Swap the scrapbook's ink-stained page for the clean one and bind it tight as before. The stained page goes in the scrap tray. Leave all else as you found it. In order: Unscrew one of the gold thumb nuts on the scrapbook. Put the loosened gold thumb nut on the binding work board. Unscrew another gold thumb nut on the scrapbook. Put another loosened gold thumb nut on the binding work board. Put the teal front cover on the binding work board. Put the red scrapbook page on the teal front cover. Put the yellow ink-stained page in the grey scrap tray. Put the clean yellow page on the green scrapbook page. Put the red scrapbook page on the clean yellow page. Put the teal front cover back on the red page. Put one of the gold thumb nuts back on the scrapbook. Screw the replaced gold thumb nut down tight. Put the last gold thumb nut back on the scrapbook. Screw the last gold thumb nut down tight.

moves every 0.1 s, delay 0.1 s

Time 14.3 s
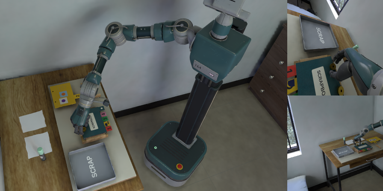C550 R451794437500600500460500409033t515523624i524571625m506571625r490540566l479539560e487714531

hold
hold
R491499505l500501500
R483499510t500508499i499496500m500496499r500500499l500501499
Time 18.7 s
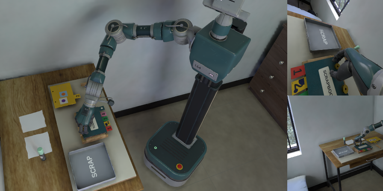C550 R458794436500600500459500409029t514525624i524568625m507570625r490540566l478539559e487713533

R494500485m500498500
R491500485
R485499495m500501500
R480498506
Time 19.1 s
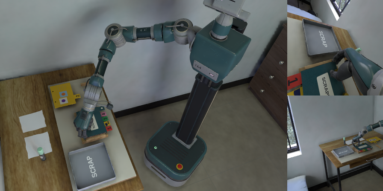C550 R455794431501600500460500409028t514525624i524568625m507568625r490540566l478539559e486714528

R478498510
R479499510t495501500
R483499515
R491500519t489509499
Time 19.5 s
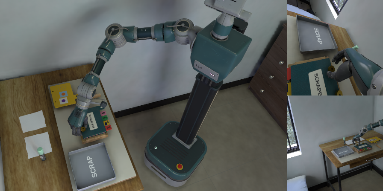C550 R447794435501600500459500409035t520518625i524568625m507568625r490540566l478539559e486714527

R502500519
R509498514t500501500
R518498503
R525499492
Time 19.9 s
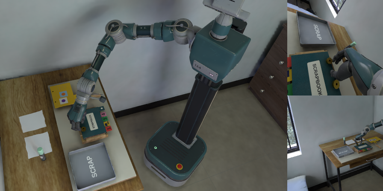C550 R448793442500600499459499409028t514526624i523570625m507568625r490540566l478539559e487712534

R532500488
R534501489
R521500490i500496500m500496499e499501493
R505500488i500499500m500494499
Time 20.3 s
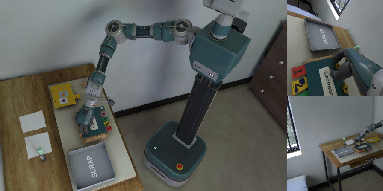C550 R458794437500600499459500409029t514526624i524568625m506571626r490540566l478539559e487713534

Rm500498500
R500500496i500501500m500500501
R501499500m500501500
hold
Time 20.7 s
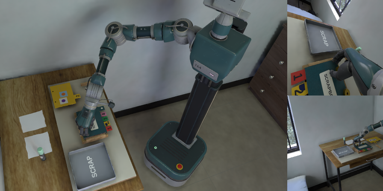C550 R457794434501600500459500409028t514525624i524568625m506568626r490540566l478539559e487713531

hold
hold
R498499494
R493499490
R486499496
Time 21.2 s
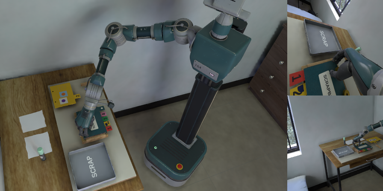C550 R456794433501600499459500409028t514525624i524568625m506569625r490540566l478539559e487713530

R480499506
R478498509500500500500
R479498509
R484499514t491504499
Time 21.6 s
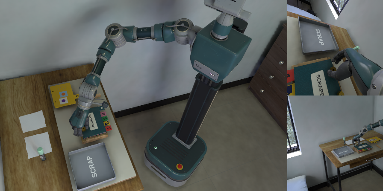C550 R448793435501600500460500409035t521518625i524568625m506569625r490540566l478539559e486713527

R492500518t491508499
R502500519t497504499
R509498514t501501500
R518498503
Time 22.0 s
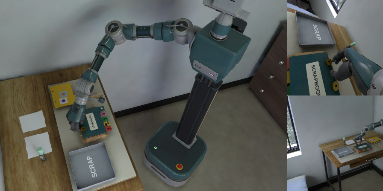C550 R447794442501600499460500409027t513526624i524569625m506569625r490540566l478539559e487712533

R525499492
R532500487t501499500
R534501489i501493499
R522500490i500495499e499501494
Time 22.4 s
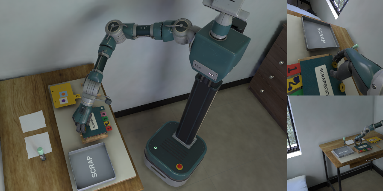C550 R457793438501600500459500409031t515525624i524569625m506574626r490540566l478539559e487713534

R505500488i500499500m500494499
R494499484
R491500485
R485499496m500501500
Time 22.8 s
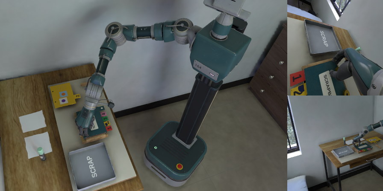C550 R456794432501600500460500409028t515525624i524568625m506568625r490540566l478539559e486713528

R480499507m500501500
R478499510
R479499509t495501500
R484499513t491505500
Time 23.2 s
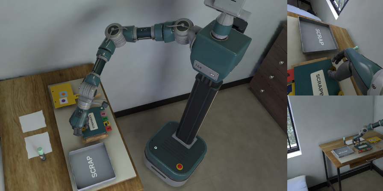C550 R449793434501600500460500409034t522519625i524568625m506569625r490540566l478539559e486713528

R493499517t492508499
R503499519t498503500
R509498514t501500500
R517499503
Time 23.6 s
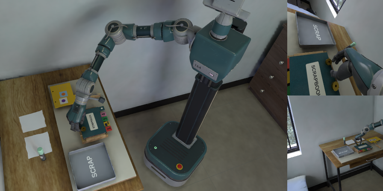C550 R447793442501600499460500409028t513526625i524568626m506569625r490540566l478539559e487712533

R525499492
R532500488t501500500
R534500489i500493499e499500498
R522500490i500495499m501496499
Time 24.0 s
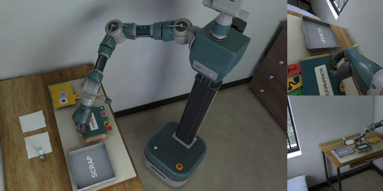C550 R457793438500600499459500409031t515525625i524569626m506574627r490540566l478539559e487712534

R506500488i500499500m500493498
R495500484m500498499
R490500485i500501500
R485499495
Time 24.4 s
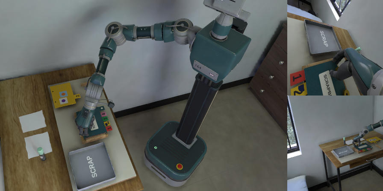C550 R457793433501600500460500409027t515525625i524568626m506568625r490540566l478539559e486713530

R480499507
R479499510
R479499509
R484499513t491504499
